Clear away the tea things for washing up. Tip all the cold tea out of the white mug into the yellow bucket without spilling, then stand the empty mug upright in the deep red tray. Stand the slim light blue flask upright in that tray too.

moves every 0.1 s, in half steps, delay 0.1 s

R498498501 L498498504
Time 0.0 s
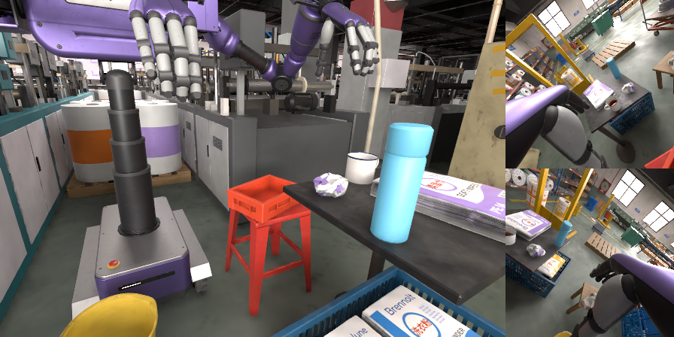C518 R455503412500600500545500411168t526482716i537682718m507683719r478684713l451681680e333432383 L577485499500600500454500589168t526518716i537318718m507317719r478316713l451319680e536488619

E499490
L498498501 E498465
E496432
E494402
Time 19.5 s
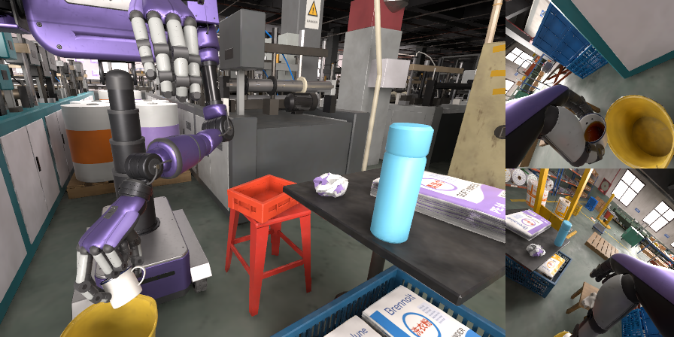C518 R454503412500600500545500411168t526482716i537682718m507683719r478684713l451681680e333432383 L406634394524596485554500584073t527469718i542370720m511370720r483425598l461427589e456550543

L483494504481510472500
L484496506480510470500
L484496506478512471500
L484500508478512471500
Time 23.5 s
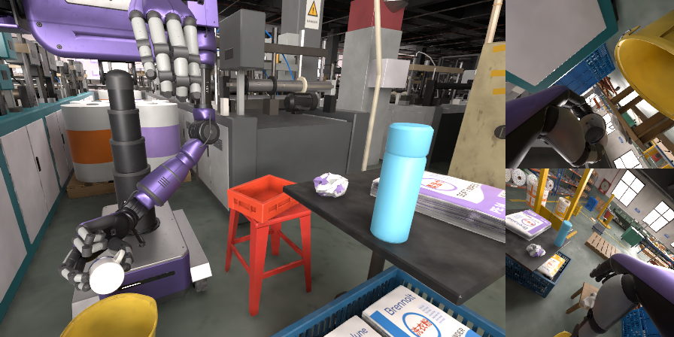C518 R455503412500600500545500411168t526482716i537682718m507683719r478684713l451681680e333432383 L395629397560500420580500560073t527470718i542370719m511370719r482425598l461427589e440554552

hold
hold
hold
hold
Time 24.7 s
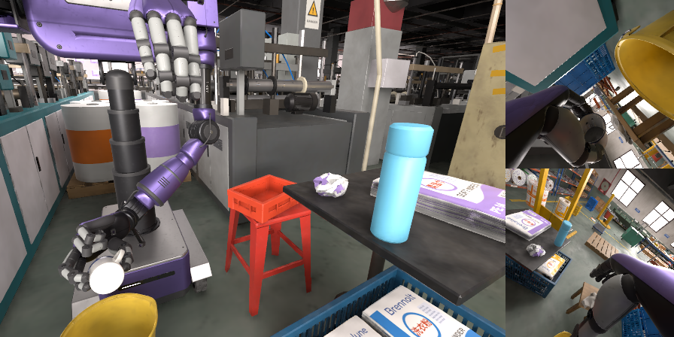C518 R455503412500600500545500411168t526482716i537682718m507683719r478684713l451681680e333432383 L395629397560500420580500560073t526470718i542371719m511370719r482425598l461427589e440554552

hold
hold
hold
hold
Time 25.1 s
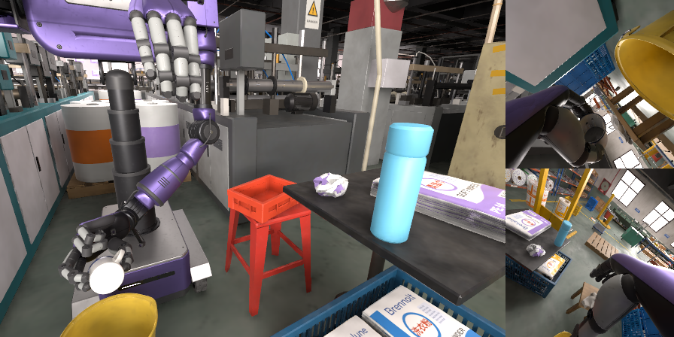C518 R455503412500600500545500411168t526482716i537682718m507683719r478684713l451681680e333432383 L395629397560500420580500560073t526470718i542371719m511370719r482425598l461427589e440554552

hold
hold
L502496499507500503500
L505494497513500508500
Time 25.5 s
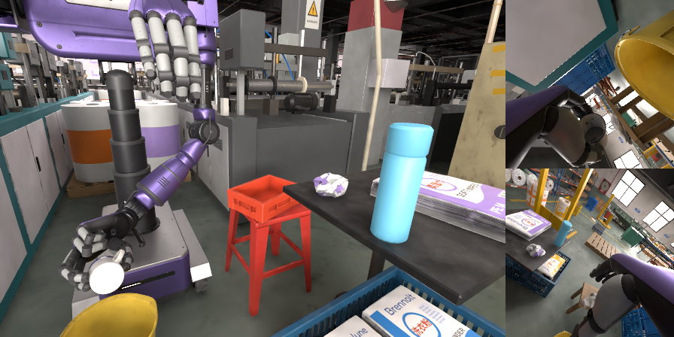C518 R455503412500600500545500411168t526482716i537682718m507683719r478684713l451681680e333432383 L395629397560501420580500560073t526470718i542371719m511370719r482425598l461427589e440554553

L507492493520500515500
L506490491524500522500
L508490490528500524500
L508490487528502524500
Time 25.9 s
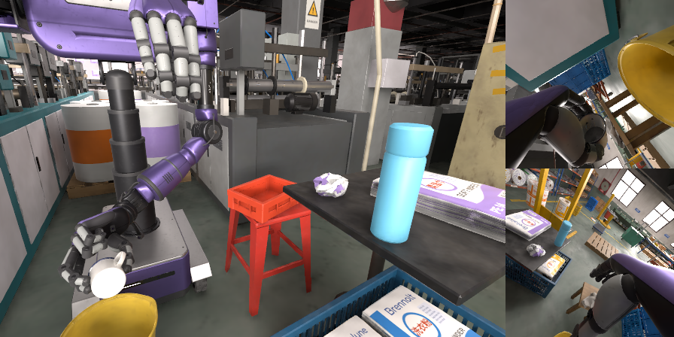C518 R455503412500600500545500411168t526482716i537682718m507683719r478684713l451681680e333432383 L397630395560521423579499561073t526470718i542371719m511370719r482425598l461427589e442555562

L508492490522502522500t501480497m500511497e475502524
L507492493515500519500e478502510
L506492494513498516500
L509492492514498514500e519498475
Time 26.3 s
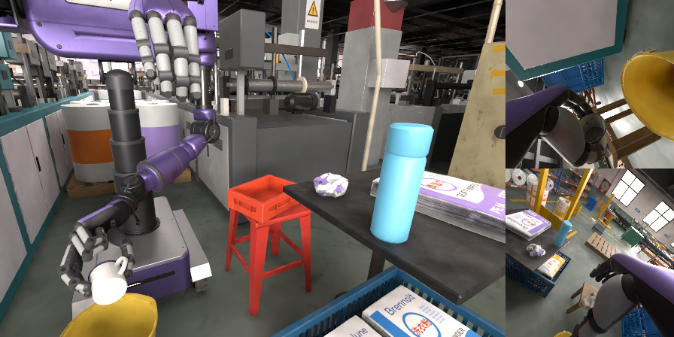C518 R454503412500600500545500411168t526482716i537682718m507683719r478684713l451681680e333432383 L398631394555543428580499560073t526470718i542371719m511370719r482425598l461427589e439555567

L508494490517500515500e535494462
L506496491517500515500e551490451
L517490508514500514500
L539478541511500509500
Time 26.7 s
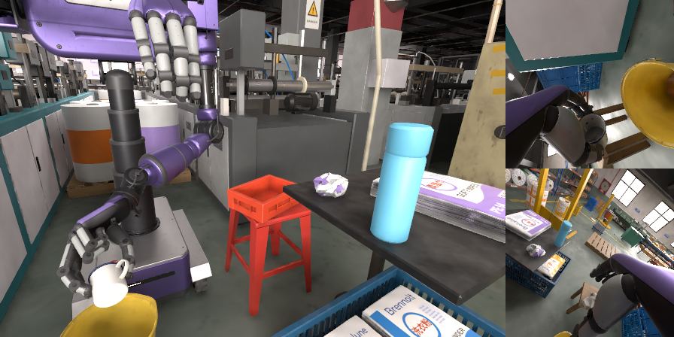C518 R454503412500600500545500411168t526482716i537682718m507683719r478684713l451681680e333432383 L399631392550557435580499560073t526470718i542371719m511370719r482425598l461427589e449554561

L560466571507500507500
L571460580506500506500
L573458581509500506500
L575458580512500507500e620462532
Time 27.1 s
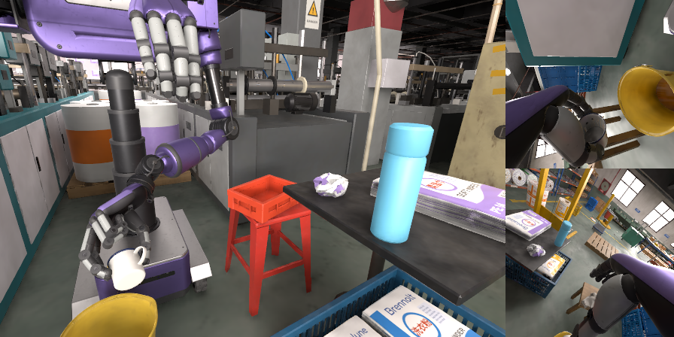C518 R455503412500600500546500411168t526482716i537682718m507683719r478684713l451681680e333432383 L411624407545564438581501559073t526470718i542371719m511370719r482425598l461427589e472550573

L575458580516500509500e625452522
L577458579519500511500t502479497e624442513
L576456577522498512500e624434509
L576456577525498512500
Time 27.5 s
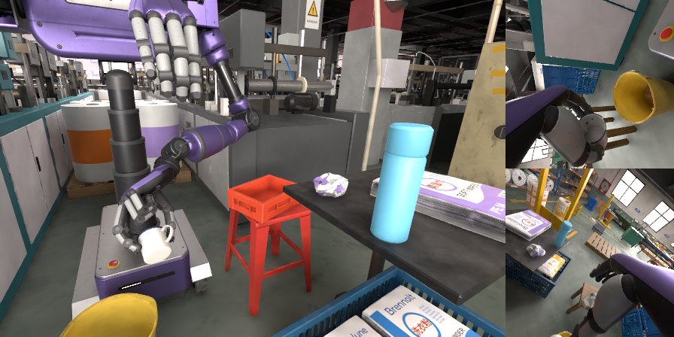C518 R455503412500600500545500411168t526482716i537682718m507683719r478684713l451681680e333432383 L426615424537574444582502557073t526470718i542371719m511371719r482425598l461427589e499537581

L575458580525500512500
L578458577525500512500
L578458577525500512500
L577458576526500514500
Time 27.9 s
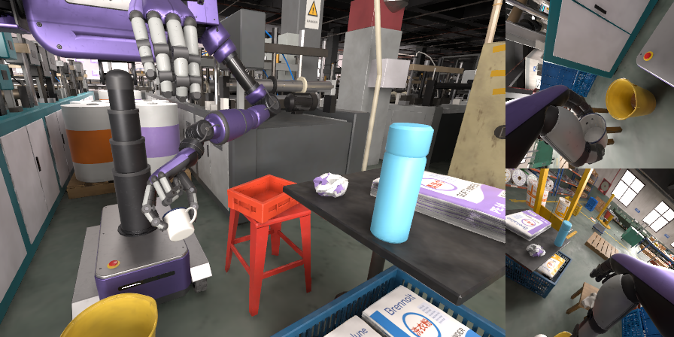C518 R455503412500600500545500411168t526482716i537682718m507683719r478684713l451681680e333432383 L439607439529584454583501555073t527470718i542371719m511371719r482425598l461427589e518524585

L577458579526500514500
L577458579526500514500
L577458579528500513500
L578460577528500513500
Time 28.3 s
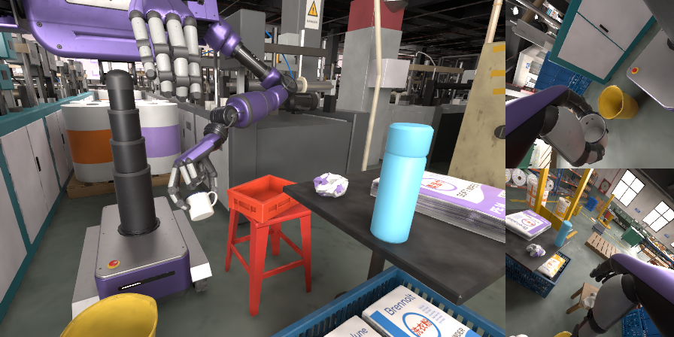C518 R455503412500600500545500411168t526482716i537682718m507683719r478684713l451681680e333432383 L455597458518593468585502553073t527470718i542371719m511371719r482425598l461427589e541493593

L580460576528502513500
L580462579528502513500
L578460577528500513500
L578460577529500512500
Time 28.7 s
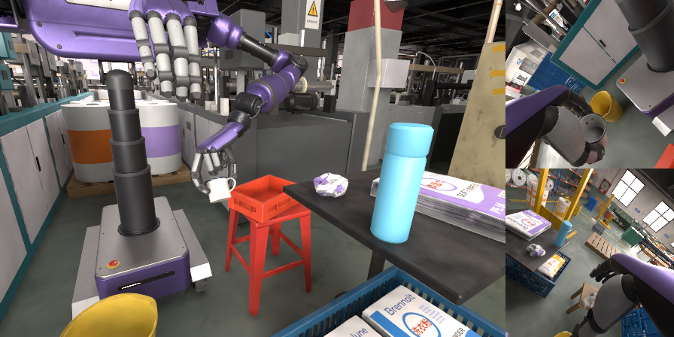C518 R455503412500600500545500411168t526482716i537682718m507683719r478684713l451681680e333432383 L470588476507598483586502551073t527470718i542371719m511371719r482425598l461427589e550470602

L578462577529500512500
L577462579529502512500
L576462577529502512500
L574462578531502510500
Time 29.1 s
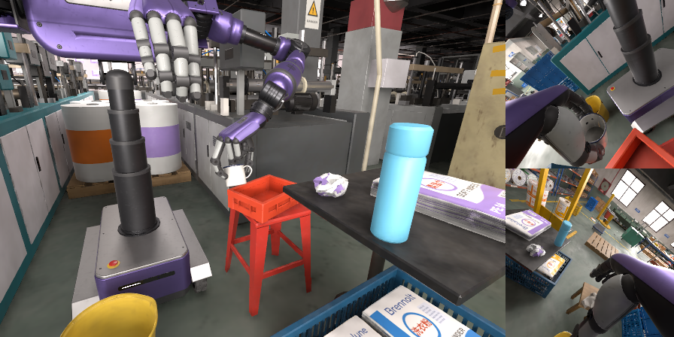C518 R455503412500600500545500411168t526482716i537682718m507683719r478684713l451681680e333432383 L486580493497600499587503549073t527470718i542371719m511371719r482425598l461427589e552455611

L575464580530502509500
L576466581530502509500
L577472583530502509500
L578486585527502508500
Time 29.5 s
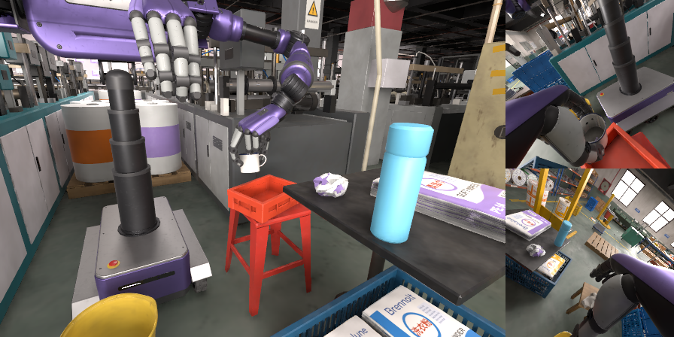C518 R455503412500600500545500411168t526482716i537682718m507683719r478684713l451681680e333432383 L500571510488598516588503548073t527470718i542371719m511371719r482425598l461427589e551446617

L573512584526504507500
L566546576522504504500
L549574559518502502500
L530586538514502500500e507564452
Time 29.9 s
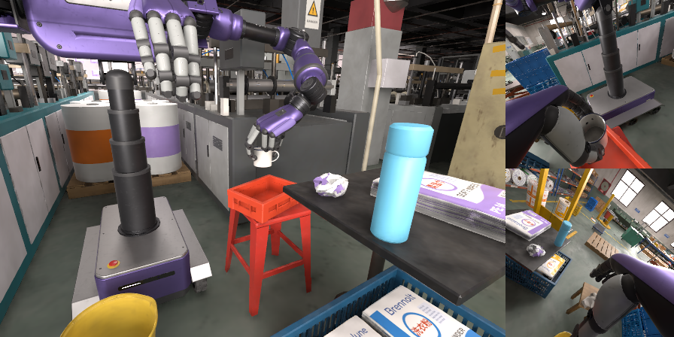C518 R454503412500600500545500411168t526482716i537682718m507683719r478684713l451681680e333432383 L514575526482594528589503546073t527470718i542371719m511371719r482425598l461427589e551448617

L514580522
L506560508
L502538506
L501518504
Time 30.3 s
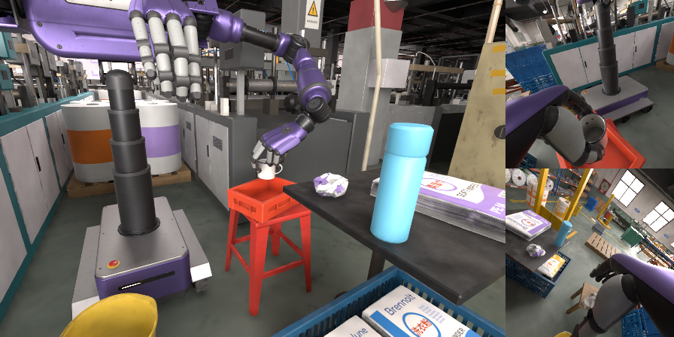C518 R455503412500600500545500411168t526482716i537682718m507683719r478684713l451681680e333432383 L517590529481592533589502546073t527470718i542371719m511371719r482425598l461427589e551456612

hold
L501498502501500497500
hold
hold
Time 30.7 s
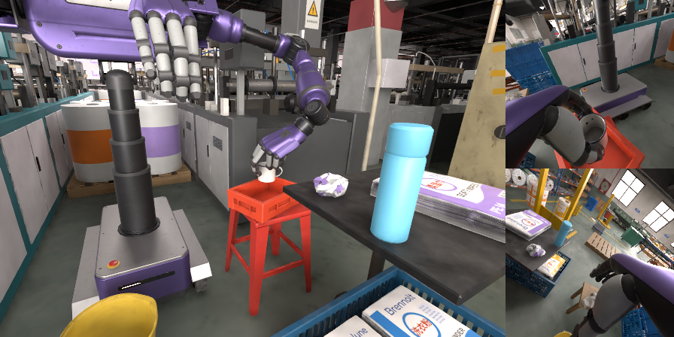C518 R455503412500600500545500411168t526482716i537682718m507683719r478684713l451681680e333432383 L517592530482593534589500546073t527470718i542371719m511371719r482425598l461427589e551456612

L507508503
L514520503
L516538502
L513552501499500498500
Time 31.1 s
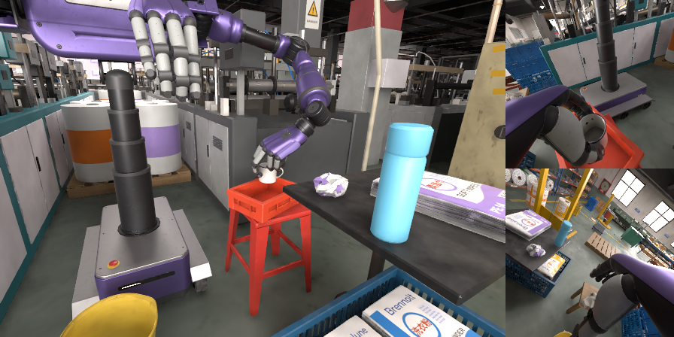C518 R454503412500600500545500411168t526482716i537682718m507683719r478684713l451681680e333432383 L519595530482593533589500546073t527470718i542371719m511371719r482425598l461427589e551459610

L507562500
L503562501
L498554501
L498542501
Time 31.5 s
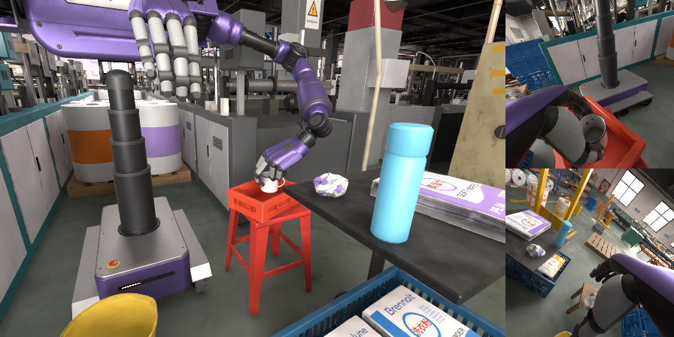C518 R455503412500600500545500411168t526482716i537682718m507683719r478684713l451681680e333432383 L521608530482592534589501546073t527470718i542371719m511371719r482425598l461427589e550468606

L497528499
L498520501
L498518501e499520474
L501516502
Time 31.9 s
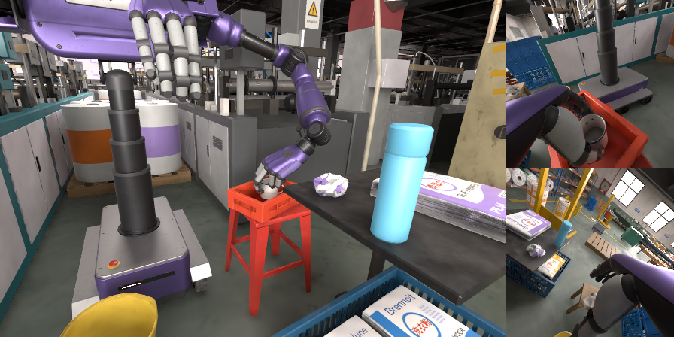C518 R455503412500600500545500411168t526482716i537682718m507683719r478684713l451681680e333432383 L521615529482593534589500546073t527470718i542371719m511371719r482425598l461427589e549471604

L501508502
hold
hold
hold
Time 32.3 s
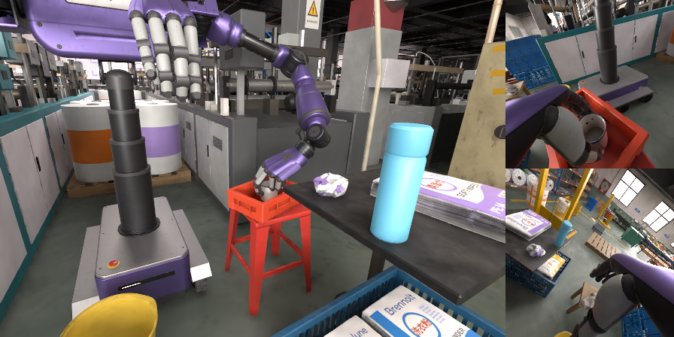C518 R455503412500600500545500411168t526482716i537682718m507683719r478684713l451681680e333432383 L521617530483593533589500546073t527470718i542371719m511371719r482425598l461427589e549471603

L498502501
L498504501
L498504501
hold
